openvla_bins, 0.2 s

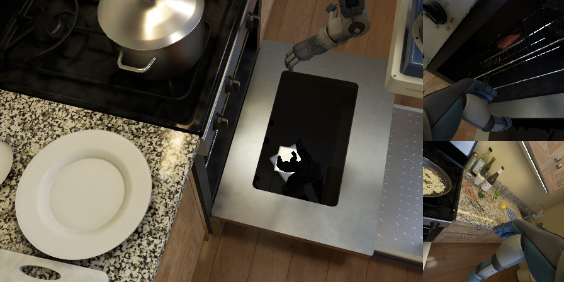R 346 -749 974, 6 44 90, -52 -75 40, 81, tips 13 -10 103, 18 89 104, 3 90 105, -11 90 102. L 259 -242 1342, -6 31 95, 95 -28 15, 48, tips 12 -9 104, 18 -70 106, 3 -70 105, -10 -70 102. Camera 1179, -6 -44 -90

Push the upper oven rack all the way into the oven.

done
